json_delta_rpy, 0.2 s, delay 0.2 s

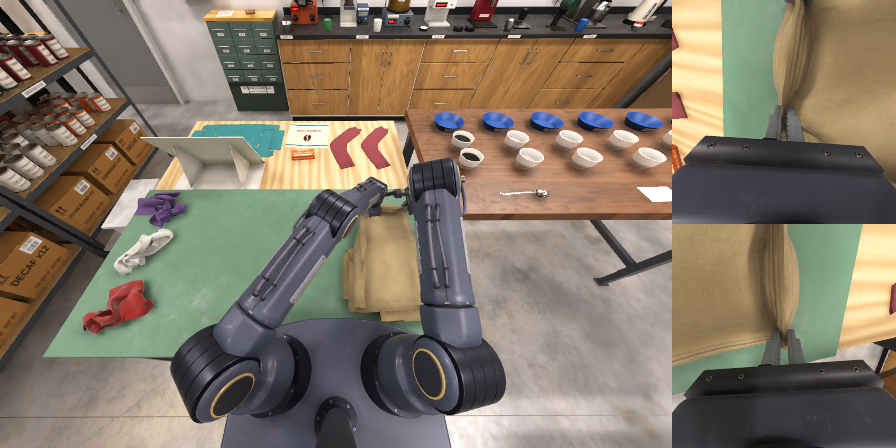R 655 -297 841, 35 11 -93, 93 9 36, 10. L 645 -158 845, 37 -13 -92, -93 -9 -36, 6. Base. Head 0 55. Camera 47 -2 1592, 57 0 -82, 0 -100 0

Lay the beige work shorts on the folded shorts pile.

{"right": {"position": {"x": 0.0, "y": 0.1, "z": 0.4}, "grip": 0.05}, "left": {"grip": 0.04}}
